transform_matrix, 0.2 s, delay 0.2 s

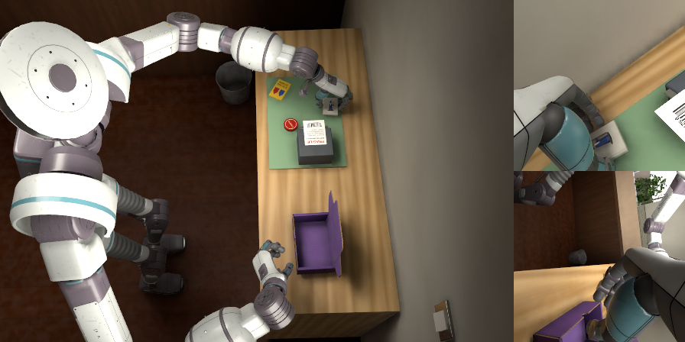R 578 -232 941, 52 39 -76, -60 80 0, 31, tips 22 33 153, 30 84 155, 6 84 154. L 788 378 844, 0 0 -100, -100 8 0, 53, tips 22 -19 153, 30 -92 155, 6 -93 154. Base. Camera 537 -596 2393, -2 42 -91, 100 -2 -3
right matrix: -0.607 -0.601 0.519 0.578 -0.457 0.799 0.391 -0.232 -0.650 0.000 -0.760 0.941; gripper: 0.031; thumb: 0.022 0.033 0.153; index: 0.030 0.084 0.155; middle: 0.006 0.084 0.154
left matrix: -0.084 -0.996 0.004 0.788 -0.996 0.084 0.000 0.378 0.000 -0.004 -1.000 0.844; gripper: 0.053; thumb: 0.022 -0.019 0.153; index: 0.030 -0.092 0.155; middle: 0.006 -0.093 0.154
base: 0.000 0.000 0.000

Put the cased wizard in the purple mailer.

right matrix: -0.607 -0.601 0.520 0.578 -0.457 0.799 0.391 -0.232 -0.650 -0.001 -0.760 0.942; gripper: 0.030; thumb: 0.022 0.032 0.153; middle: 0.005 0.084 0.155
left matrix: -0.136 -0.991 0.006 0.783 -0.991 0.136 0.000 0.363 -0.001 -0.006 -1.000 0.913; gripper: 0.039; thumb: 0.022 -0.032 0.152; index: 0.030 -0.084 0.153; middle: 0.006 -0.088 0.153
